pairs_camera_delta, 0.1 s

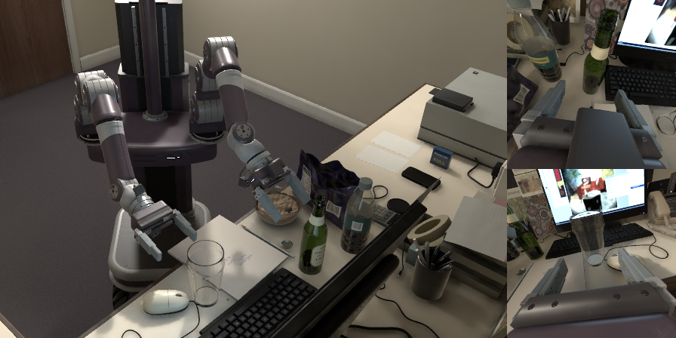R -189 181 1284, 67 57 -48, -73 37 -57, 94. L 94 96 1336, 57 80 -17, -73 39 -57, 94. Camera 992, 4 -81 -58

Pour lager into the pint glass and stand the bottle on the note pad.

R: position x=+4 y=+3 z=-4 | L: position x=+4 y=+5 z=-3
